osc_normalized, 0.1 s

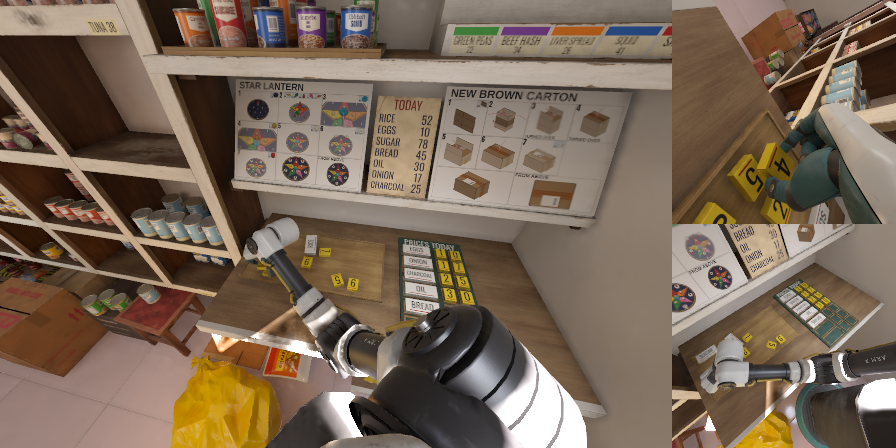R 589 -240 60, 25 -22 -94, 71 70 2, 17, tips 15 24 124, 16 68 126, 6 44 65, -9 40 58, -21 41 52. Base. Head -45 40. Camera 53 -62 660, 54 -54 -65, -71 -71 0

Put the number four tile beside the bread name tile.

[-0.099, -0.067, 0.004, 0.008, 0.007, 0.114, 0.96, 0.000, 0.000, 0.000, 0.000, 0.000, 0.000, 0.000, 0.000, 0.000, 0.000, 0.000, 0.000, 0.000, 0.000, 0.000, 0.000, 0.000, 0.000, 0.000, 0.000]
